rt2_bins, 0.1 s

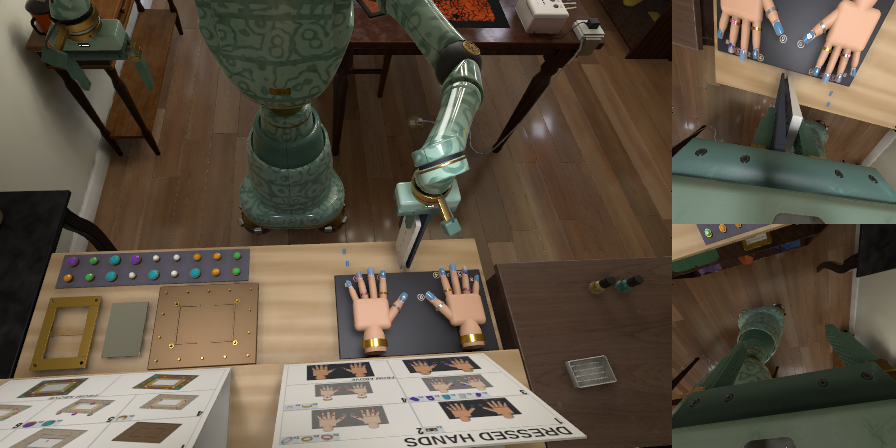R 370 -295 1133, -6 1 -100, 1 -100 -1, 110. L 615 298 992, -1 7 -100, 3 -100 -7, 24. Base. Camera 984 74 1682, -47 7 -88, 5 100 5

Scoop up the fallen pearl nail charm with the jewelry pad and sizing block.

0 128 128 128 128 128 128 0 128 128 127 128 128 128 222 128 128 128
